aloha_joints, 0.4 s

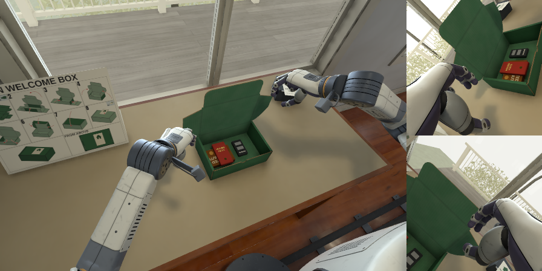R joints 70 39 -52 125 43 -88 52, 544 -93 307, 31 9 -95, 91 27 32, 28, tips 15 25 124, 24 69 126, 6 69 125, -10 40 66, -21 39 59. L joints 41 67 -34 119 81 -59 -3, 511 235 199, 14 -13 -98, -70 69 -19, 66, tips 15 -6 124, 24 -87 125, 6 -87 125, -10 -40 66, -21 -39 60. Torso joints 661. Base. Camera 178 357 775, 52 -28 -80, -37 -93 9
[0.719, 1.162, -0.593, 2.078, 1.405, -1.023, -0.048, 0.68, 0.015, -0.006, 0.124, 0.024, -0.087, 0.125, 0.006, -0.087, 0.125, -0.010, -0.040, 0.066, -0.021, -0.039, 0.060, 1.223, 0.678, -0.901, 2.182, 0.749, -1.541, 0.908, 0.30, 0.015, 0.025, 0.124, 0.024, 0.069, 0.126, 0.006, 0.069, 0.125, -0.010, 0.040, 0.066, -0.021, 0.039, 0.059, 0.661, 0.000, 0.000, 0.000]

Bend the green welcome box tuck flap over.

[0.666, 1.263, -0.552, 2.097, 1.432, -0.956, -0.001, 0.68, 0.015, -0.006, 0.124, 0.024, -0.087, 0.125, 0.006, -0.087, 0.125, -0.010, -0.040, 0.066, -0.021, -0.039, 0.059, 1.396, 0.342, -1.025, 1.822, 0.614, -1.703, 1.032, 0.30, 0.015, 0.025, 0.124, 0.024, 0.069, 0.126, 0.006, 0.069, 0.125, -0.010, 0.040, 0.066, -0.021, 0.039, 0.059, 0.660, 0.000, 0.000, 0.000]
